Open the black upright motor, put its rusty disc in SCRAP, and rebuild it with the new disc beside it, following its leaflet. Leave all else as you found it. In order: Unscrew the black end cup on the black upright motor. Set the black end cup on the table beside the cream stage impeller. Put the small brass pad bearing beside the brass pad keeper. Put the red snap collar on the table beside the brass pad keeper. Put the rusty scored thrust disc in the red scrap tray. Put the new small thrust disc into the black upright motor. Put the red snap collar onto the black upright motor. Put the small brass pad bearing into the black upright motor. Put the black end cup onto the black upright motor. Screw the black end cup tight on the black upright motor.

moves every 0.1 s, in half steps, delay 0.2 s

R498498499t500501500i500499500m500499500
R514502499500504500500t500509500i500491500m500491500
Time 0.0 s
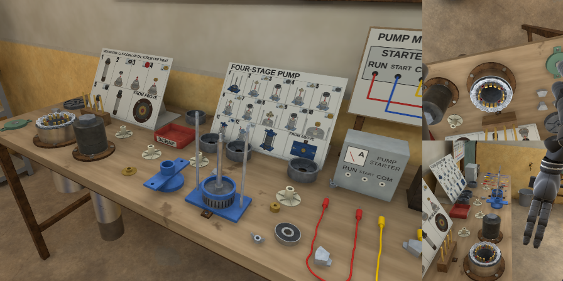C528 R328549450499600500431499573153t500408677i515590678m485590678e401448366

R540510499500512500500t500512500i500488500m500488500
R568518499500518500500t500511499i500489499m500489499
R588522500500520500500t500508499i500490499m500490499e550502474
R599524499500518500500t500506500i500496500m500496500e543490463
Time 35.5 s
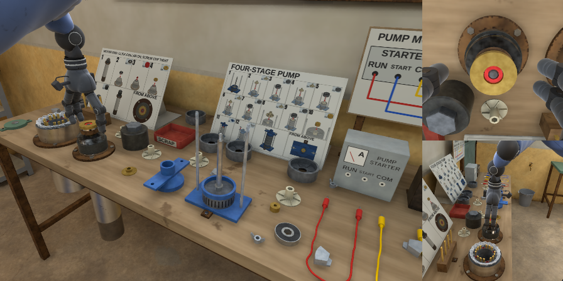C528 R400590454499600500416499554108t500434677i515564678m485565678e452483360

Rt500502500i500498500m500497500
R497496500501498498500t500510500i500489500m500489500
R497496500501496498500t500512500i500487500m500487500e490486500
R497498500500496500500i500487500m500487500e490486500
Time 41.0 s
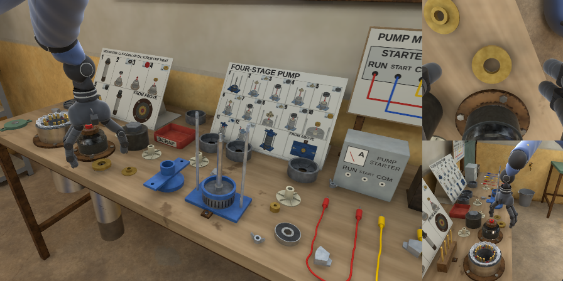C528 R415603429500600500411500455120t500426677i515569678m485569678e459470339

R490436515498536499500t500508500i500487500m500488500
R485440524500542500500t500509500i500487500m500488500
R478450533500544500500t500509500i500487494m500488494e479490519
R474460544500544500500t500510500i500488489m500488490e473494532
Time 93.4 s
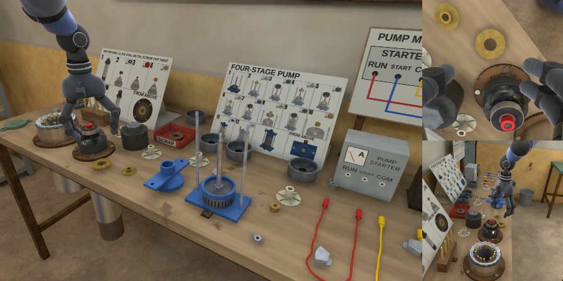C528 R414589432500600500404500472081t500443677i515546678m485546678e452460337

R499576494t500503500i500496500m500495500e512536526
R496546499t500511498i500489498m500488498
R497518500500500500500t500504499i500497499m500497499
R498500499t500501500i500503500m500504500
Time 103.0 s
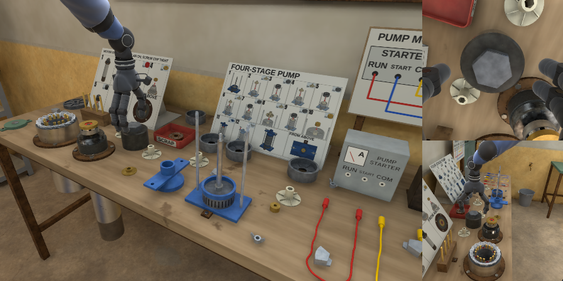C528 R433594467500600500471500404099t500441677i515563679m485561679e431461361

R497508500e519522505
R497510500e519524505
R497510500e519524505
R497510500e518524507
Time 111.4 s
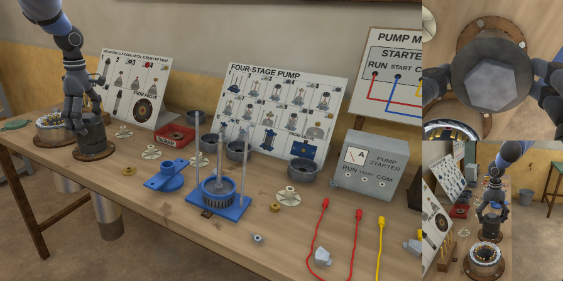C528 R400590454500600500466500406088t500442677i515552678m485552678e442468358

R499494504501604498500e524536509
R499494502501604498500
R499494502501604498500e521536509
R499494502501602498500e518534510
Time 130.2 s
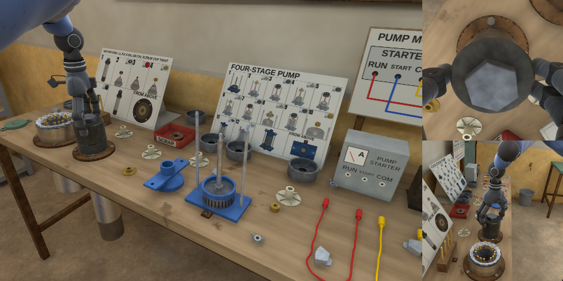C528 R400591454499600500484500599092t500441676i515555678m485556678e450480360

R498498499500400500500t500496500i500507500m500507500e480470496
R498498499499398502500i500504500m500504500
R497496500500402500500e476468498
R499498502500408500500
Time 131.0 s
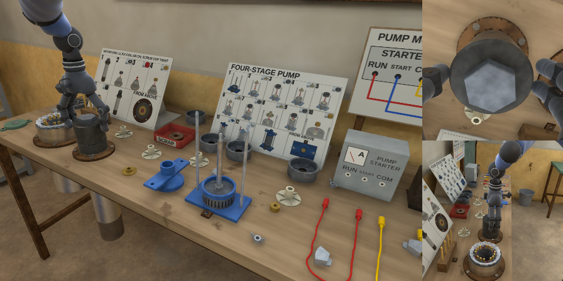C528 R399591454500600500401500513104t500436676i515562678m485562678e443469358

R498498499500394500500
R498496499500394500500
R498496499500392500500e463468498
R497496500500392500500
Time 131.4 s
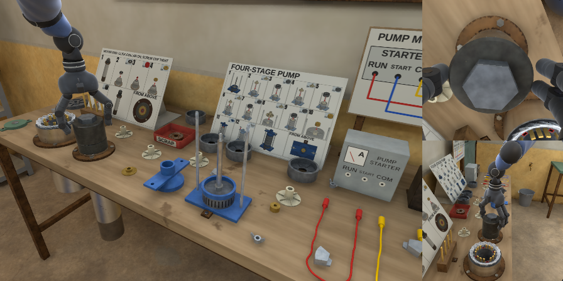C528 R399592454500600500419500442104t500436676i515562678m485562678e437462357

R497498500500392500500e459466500
R500498500500394500500
R499496502500394500500
R497498500499392502500e456472500
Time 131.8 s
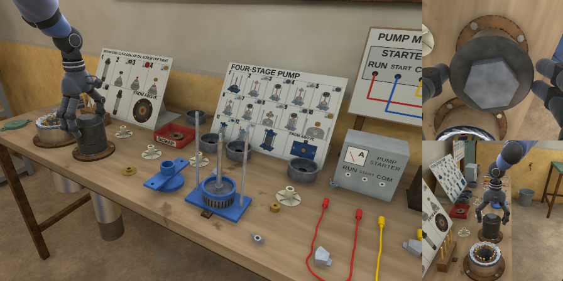C528 R399591454500600500484500401104t500436676i515562678m485562678e427454356

R498496499499392502500
R498496499500392500500
R498496499500394500500
R497498500500394500500e449476505
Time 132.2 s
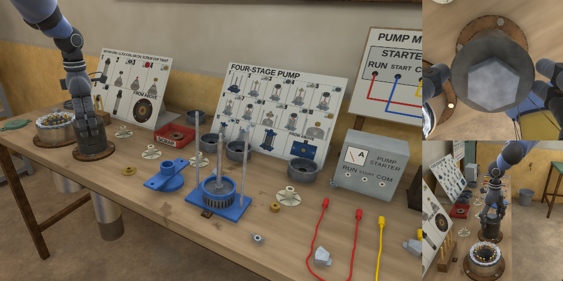C528 R399591454500600500558500419104t500436676i515562678m485562678e418447356

R497498500500406500500
R497496500500444500500
hold
R500498500
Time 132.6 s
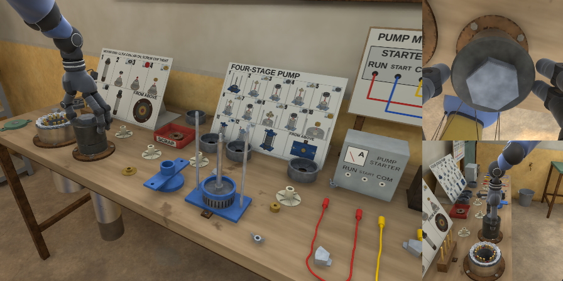C528 R399592454500600500596500471104t500436676i515562678m485562678e409443356

hold
Rt500509500i500494500m500495500
R497498500500502500500t500515500i500488500m500489500e515508504
R500498500500504500500i500488500m500488500e522512502
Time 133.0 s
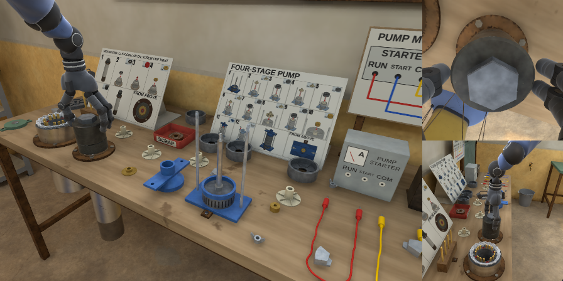C528 R400591454500600500598500479104t500436676i515562678m485562678e409443356

Rt500496500i500495500m500488500
R500498500t500503500i500496500m500496500
Rt500517499i500488499m500490499
R496500502500508500500t500531497i500481498m500483498e516512506
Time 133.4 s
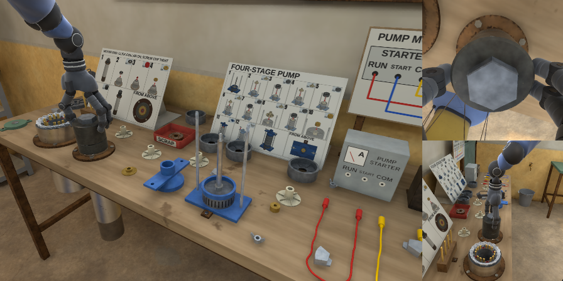C528 R400591454500600500597500477091t500440676i515554678m485553678e411444355

R496500502500532500500t500530496i500480498m500481498e557534503
R497500500501560498500t500532495i500475497m500476497e576544503
R498500499501588498500
R497500500500604500500
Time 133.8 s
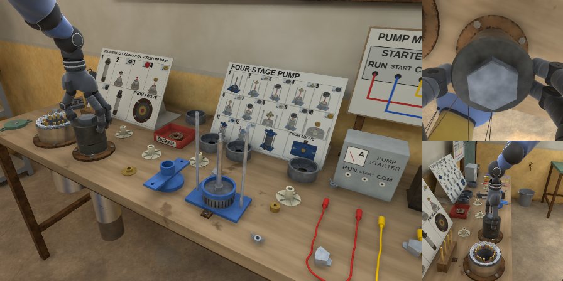C528 R400591454500600500593501463088t500444676i515554678m485554678e420448355

R497500500500610500500
R497500500500610500500e540538508
R497500500500610500500
R497500500500608500500
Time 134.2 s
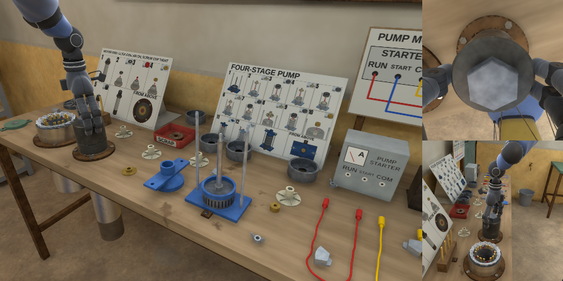C528 R400591454500600500544500410087t500444676i515554678m485553678e430456356

R498500499501606498500
R497500500500606497500e532538508
R496500499500604500500
R496500499500604500500
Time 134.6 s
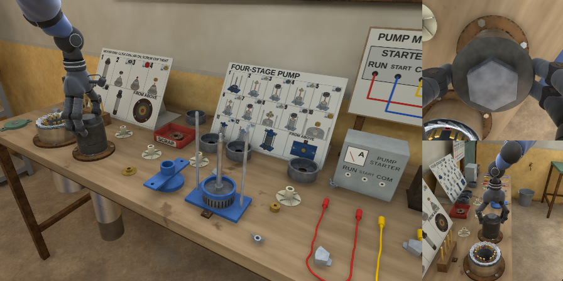C528 R400591454500600500467500405087t500444676i515553678m485553678e438464357

R497500497501600498500e528536507
R496500499500594497500e511518506
R496500499500590497500e509516508
R496500499501594498500
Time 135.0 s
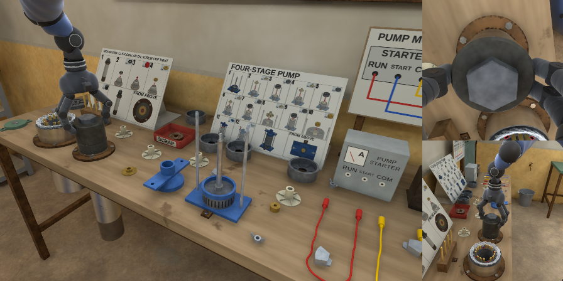C528 R400591454500600500416500445087t500444676i515553678m485553678e443469358

R496500499501600498500e523534506
R496500499501602498500
R494500498500602497500
R494500498498604499500e517536511
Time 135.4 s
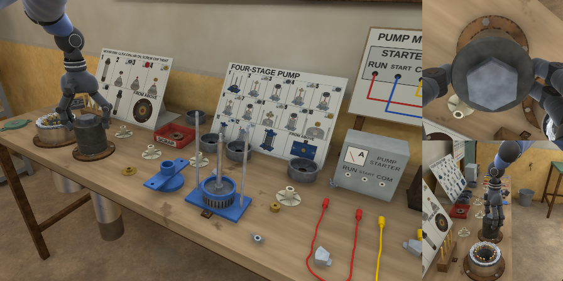C528 R400591454499600500401499511087t500444676i515553678m485553678e447474359

R494500498498604499500
R494500498500600497500e505518509
R493500499500590497500e485482503
R493500499498576499500e467454499
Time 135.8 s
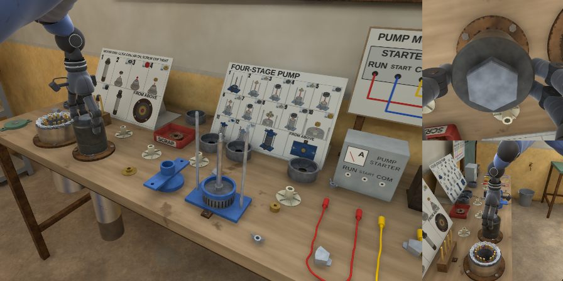C528 R400591454499600500442499582087t500444676i515553678m485553678e452482360

R494500498498558499500e474466500
R496500499498544499500
R496500499500532500500
R496500499500522500500
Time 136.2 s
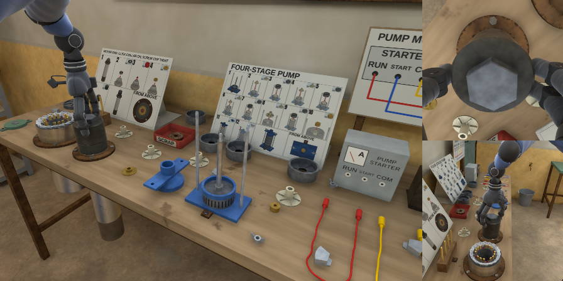C528 R400591454500600500485500599087t500444676i515553678m485553678e448476359

hold
R497498500500496500500
hold
hold
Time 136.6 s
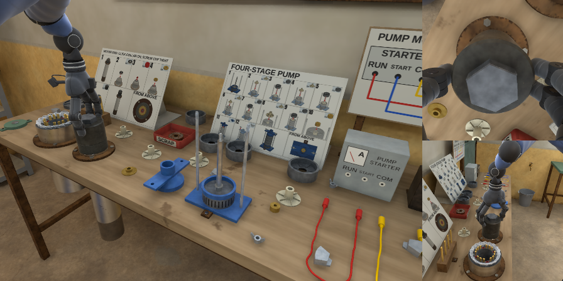C528 R400591454500600501496499600087t500444676i515553678m485554678e449476359

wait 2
Rt500516499i500488499m500487499
R497498500500500500500t500499500i500499500m500499500
Rt500499500i500501500m500501500
Rt500498500i500503500m500503500
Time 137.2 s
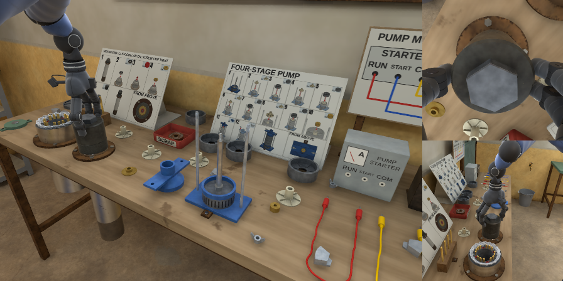C528 R400591454499600501495499600088t500444676i515553678m485554678e449477359

R498490499t500497500i500504500m500504500
R497478500t500493500i500508500m500508500
R497452500t500485500i500515500m500515500
R497426500t500486500i500515500m500514500e480460486
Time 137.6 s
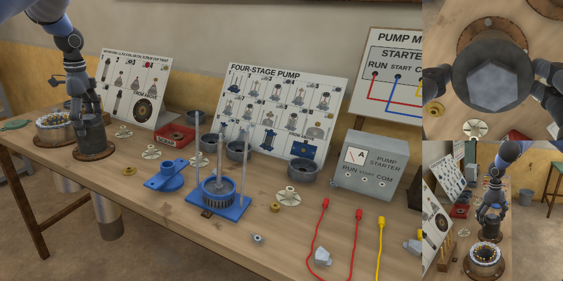C528 R400591454499600501494499600094t500441676i515556678m485557678e449476358

R497404500t500491500i500510500m500509500e471446481
R497394500t500497500i500504500e465442479
R497404500e454434477
R497422500e453438479
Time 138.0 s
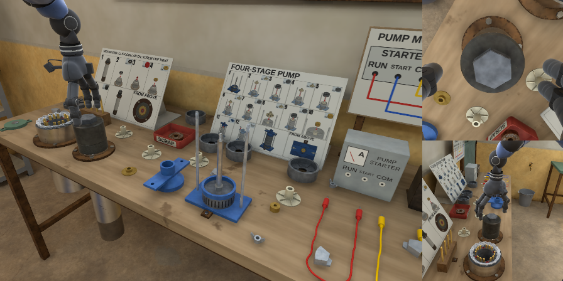C528 R400577454499600501494499600124t500426676i515572678m485572678e446468355

R497454500
hold
R499500502
hold
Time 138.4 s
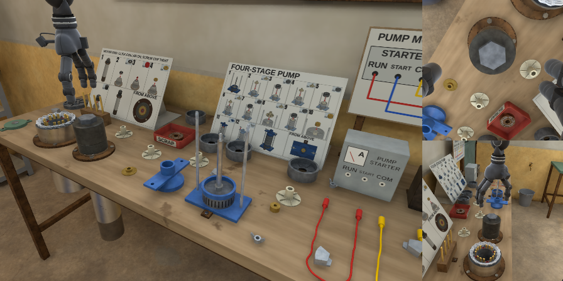C528 R400561454499600501494499600126t500425677i515573678m485573678e438456350

hold
hold
hold
R497500497
